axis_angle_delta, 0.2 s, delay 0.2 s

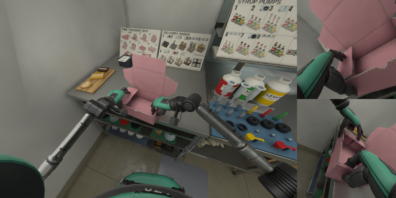R 431 15 54, 8 18 -98, 46 86 20, 3, tips 12 35 124, 24 51 125, 4 55 124, -10 43 57, -22 42 51. L 486 208 66, 38 -3 -92, -91 15 -38, 94, tips 15 1 125, 25 -109 123, 7 -108 123, -10 -42 59, -21 -40 53. Base. Head 7 42. Camera 115 16 508, 68 9 -73, 12 -99 -1

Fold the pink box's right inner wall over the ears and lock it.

right position: 0.1 -0.2 -0.2; rotation: 0.90 -0.43 -0.04 11.7; gripper: 0.0; thumb: 1.0 3.2 -1.4; index: -0.6 -2.0 -1.0; middle: 0.1 -1.5 -0.9; ring: -0.1 0.0 0.0; little: 0.0 0.0 0.0
left position: -0.1 0.3 -1.9; rotation: 0.15 0.98 0.12 4.3; gripper: 7.9; thumb: 0.0 -0.3 0.0; index: -0.2 1.3 0.4; middle: -0.1 1.3 0.3; ring: 0.0 0.0 0.0; little: 0.0 0.0 0.0
